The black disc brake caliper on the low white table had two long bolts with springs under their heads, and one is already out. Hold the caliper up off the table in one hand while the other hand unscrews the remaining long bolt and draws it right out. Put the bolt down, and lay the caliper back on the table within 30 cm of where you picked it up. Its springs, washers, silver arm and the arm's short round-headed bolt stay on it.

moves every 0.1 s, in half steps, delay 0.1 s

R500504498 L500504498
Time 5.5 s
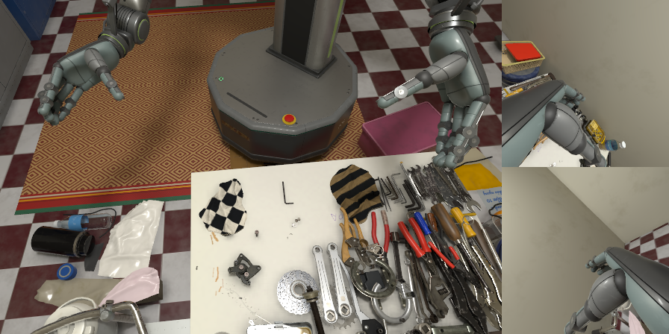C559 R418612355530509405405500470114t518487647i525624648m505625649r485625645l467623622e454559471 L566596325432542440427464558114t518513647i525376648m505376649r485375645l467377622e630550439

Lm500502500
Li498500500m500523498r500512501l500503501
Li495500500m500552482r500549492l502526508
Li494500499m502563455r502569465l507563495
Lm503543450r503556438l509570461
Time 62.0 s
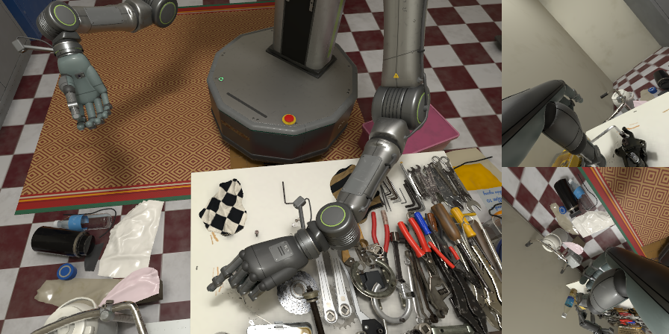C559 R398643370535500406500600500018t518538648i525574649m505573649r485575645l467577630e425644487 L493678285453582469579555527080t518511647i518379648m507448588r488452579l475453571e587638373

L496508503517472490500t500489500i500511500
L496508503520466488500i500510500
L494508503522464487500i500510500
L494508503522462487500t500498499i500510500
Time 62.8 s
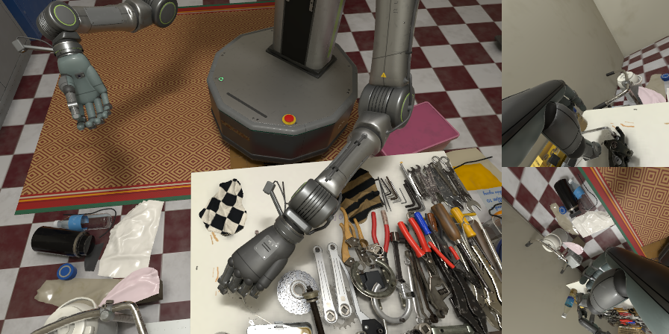C559 R398643370535500406500600500018t518538648i525574649m505573649r485575645l467577630e425644487 L492681287474594476569535563047t518492648i518406649m507448588r488452579l475453571e581642378

L496510501524458485500t500489500i500505500
L496510501524458483500t500489500i500504500
L496510501524458483500t500495500i500501500
L496510501524458483500i501507499r500500499l500500499
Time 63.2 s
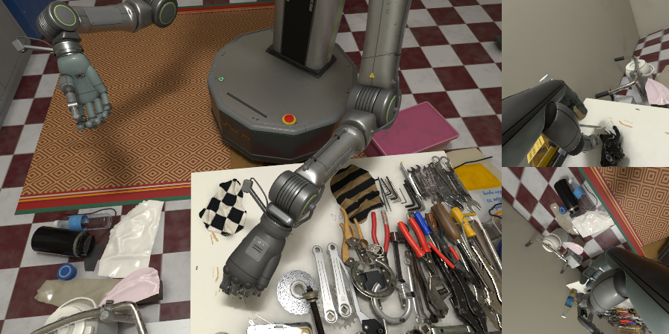C559 R398643370535500406500600500018t518538648i525574649m505573649r485575645l467577630e425644487 L492682287486598484555521581029t518478648i518414649m507448588r488452579l475453571e573643379

L494510501524460483500i500501500r499500500l500501500
L496510501524460483500t500496500r500500501
L496510501520466485500t501495499i500502499r500499500l501500500
L498506502513476490500t501488498i501510498m500500497r500499497l501499498
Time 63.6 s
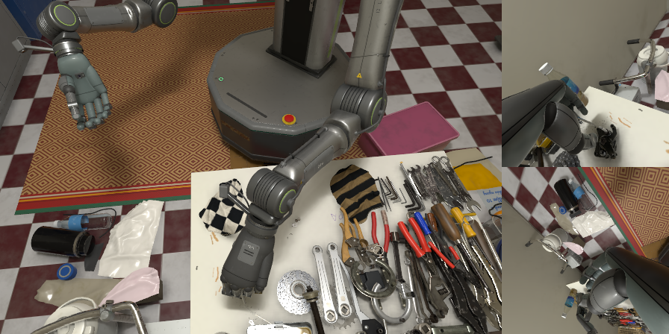C559 R398643370535500406500600500018t518538648i525574649m505573649r485575645l467577630e425644487 L492684288497600497534504594024t518475648i518417649m507448588r488452579l475454571e561641376

Lt500499500i500499500m500500501r500500499l500499500
Li499495501r500501501l500500501
Lm500500502
Lr500500501
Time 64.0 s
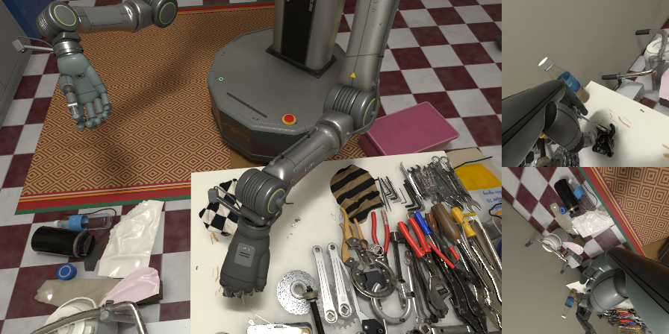C559 R398643370535500406500600500018t518538648i525574649m505573649r485575645l467577630e425644487 L492684288500600500529500596023t518473648i518416649m507448588r488452578l475453571e559640375

L500504500
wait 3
L500512500502502500500
L500522498
L500532498
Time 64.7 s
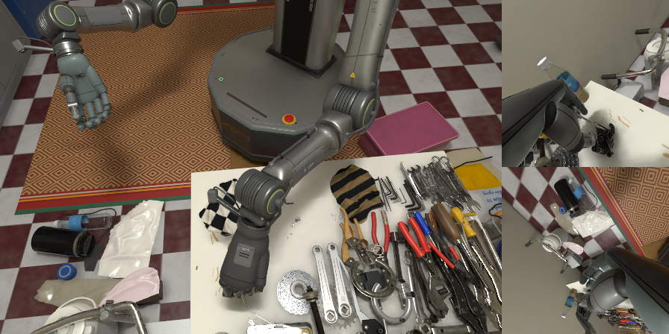C559 R398643370535500406500600500018t518538648i525574649m505573649r485575645l467577630e425644487 L492685288500600500529500596024t518473648i518416649m508448588r488452579l475453571e559640375

L500534498
L500532500
L502530500
L502526502
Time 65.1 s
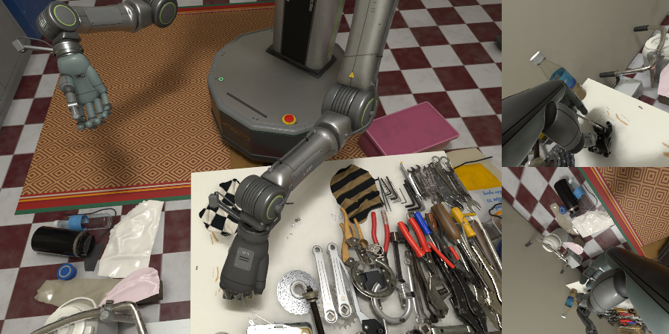C559 R398643370535500406500600500018t518538648i525574649m505573649r485575645l467577630e425644487 L492689288500600501530499595024t518473648i518416649m508448588r488452579l475453571e558640375

L502524502
L502522502
L503528504
L505534507t501499500
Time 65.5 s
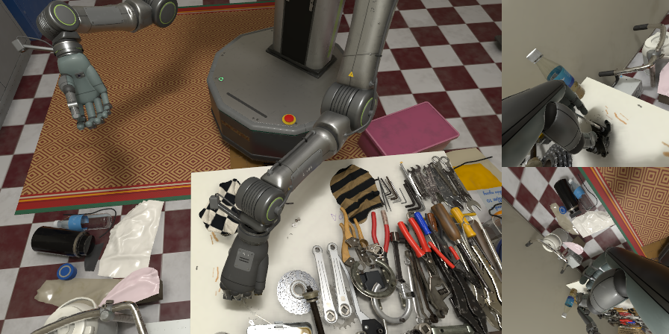C559 R398642371535500406500600500018t518538648i525574649m505573649r485575645l467577630e425644487 L491691288500600501530500595024t517474648i518416649m508448588r488452579l475453571e558641376

L505540507500500500500
L507546509
L507552509
L509558509t504499501
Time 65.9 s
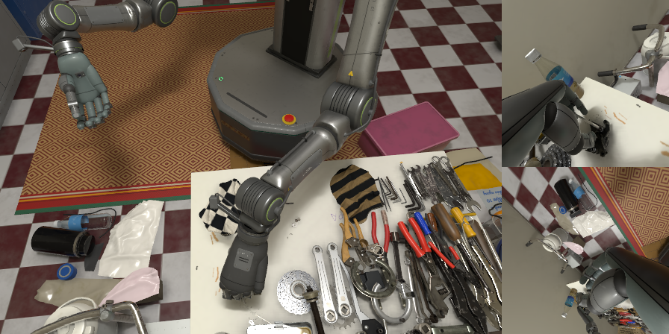C559 R398642371535500406500600500018t518538648i525574649m505573649r485575645l467577630e425643487 L491692289500600501531499595024t516473647i518416649m508448588r488452579l475453571e557640375

L511564510
L513568510498494500500t505500502
L515570510496488499500t506500502
L515570510496482499500t506500503
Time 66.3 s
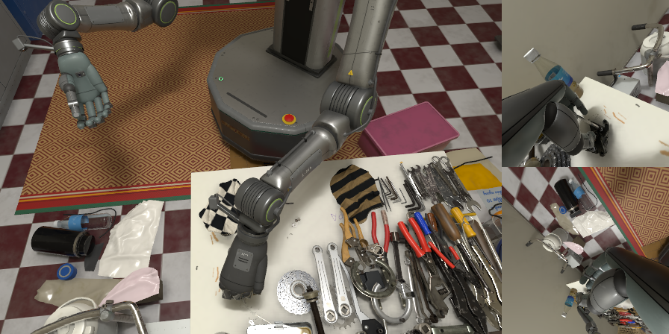C559 R398642371535500406500600500018t518538648i525574649m505573649r485575645l467577630e425643487 L491692289500600502529498596023t515473647i518416649m508448588r488452579l475453571e557640375

L517570512496476499500t507500503
L517570510496472501500
L517570510494470501500t509501502
L517570512494470499500
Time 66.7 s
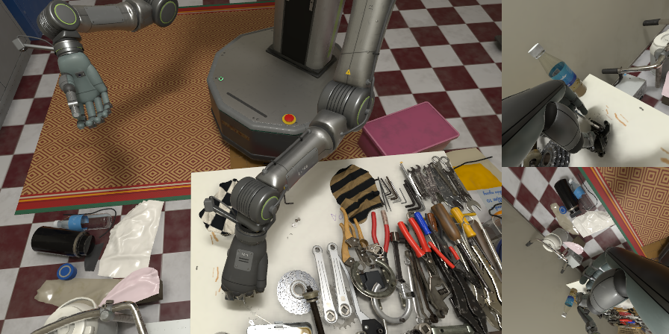C559 R398642371535500406500600500018t518538648i525574649m505573649r485575645l467577630e425644487 L492692289500600503518497598023t514472648i518416649m508448588r488452579l475453571e555640375

L517572512494470499500t511501502
L517570512494468499500
L517570512494468499500t512501502
L517570512492468499500
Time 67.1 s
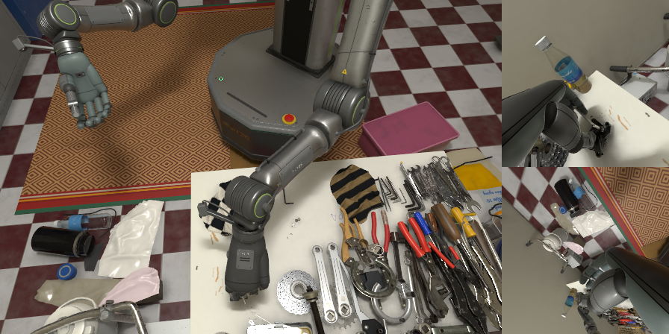C559 R398642371535500406500600500018t518538648i525574649m505573649r485575645l467577630e425644487 L492692289499600504505496600024t516473648i518416649m508448588r488452579l475453571e553640376

L515564510492470499500
L515564510494470499500t511501502
L515564510494470497500t512501502
L517564510494468497500t513501502
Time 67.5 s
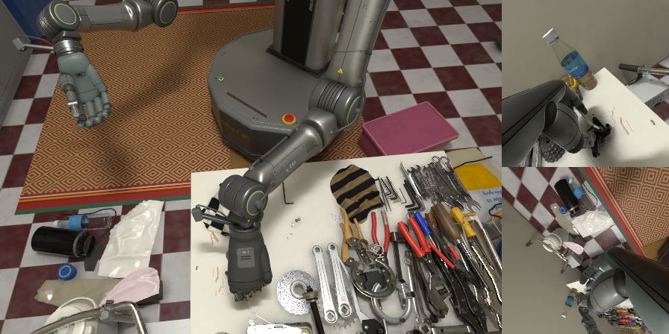C559 R398642371535500406500600500018t518538648i525574649m505573649r485575645l467577630e425644487 L493692289499600503489497599023t514473648i519416649m508448588r488452579l475453571e550640376

L517564512494468497500t514501502
L517564512494468497500t515501502
L517564512494466497500t516502502i498499500
L517564512494466497500t517502502
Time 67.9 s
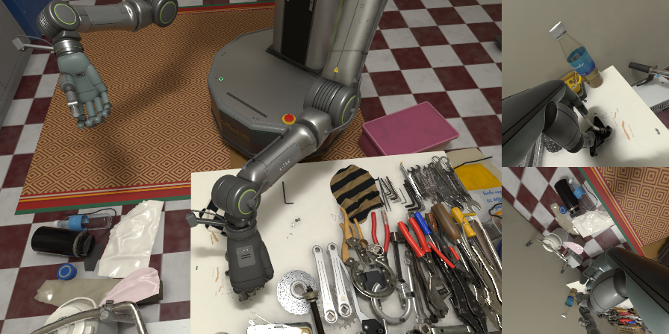C559 R398642371535500406500600500018t518538648i525574649m505573649r485575645l467577630e425644487 L494692289499600503475497597022t514472648i519416649m508448588r488452579l475453571e547639376

L517564512494466497500t518503501
L517564512494468497500
L515564510494470497500t519503501
L513564510494476497500
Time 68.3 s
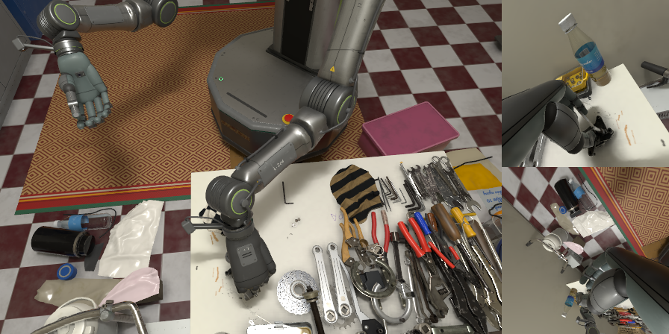C559 R398642371535500406500600500018t518538648i525574649m505573649r485575645l467577630e425644487 L495693289498600502461497592022t515472647i518415649m508448588r488452579l475453571e544638376

Lt519504502
Lt519504502
Lt508501501
Lt505499501i500501500
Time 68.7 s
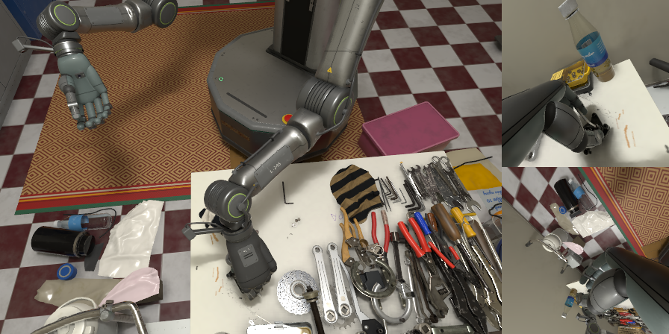C559 R398642371535500406500600500018t518538648i525574649m505573649r485575645l467577630e425644487 L496697290498600501455498589028t531477649i517415649m508449588r488452579l475453571e543639376

L505528505499498496500t503498501
Lt501498500
Lt498497500
Lt496497500
Lt495496500
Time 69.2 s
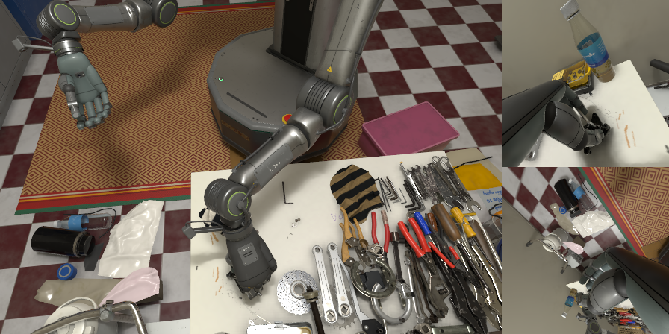C559 R398642371535500406500600500018t518538648i525574649m505573649r485575645l467577630e425644487 L496697290498600501455499589027t531476649i518415649m508448588r488452579l475453571e543639377

Lt494496500
L509528505501492496500t492496499m499499500
L511526508501486496500t491495499i500502499
L513526510501478496500t490495499
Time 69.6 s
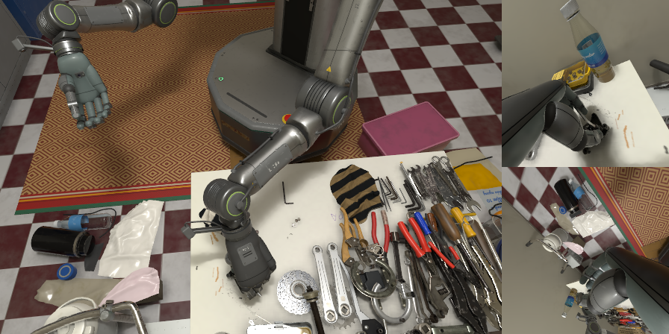C559 R398642371535500406500600500018t518538648i525574649m505573649r485575645l467577630e425644487 L495697290498600500454499589027t529476649i518415649m507448588r488452579l475453571e543639377

L513524512501476496500t488494499
L513524512501474496500t487493499i499502500m500501500
L512522514501474494500t486493498
L511522511501480496500t487492498
